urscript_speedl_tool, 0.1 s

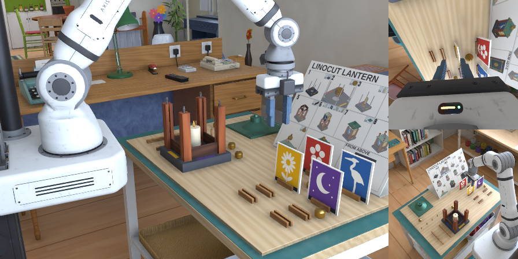R 204 360 1084, 0 100 0, 93 0 37, 34. Base. Camera 1368, -1 33 94, 100 3 0

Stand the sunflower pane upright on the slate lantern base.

speedl(in_tool([-0.044, 0.016, 0.097, 0.01, -0.03, -0.22]), a=5)
rq_move(177)
set_base([0.000, 0.000, 0.00])
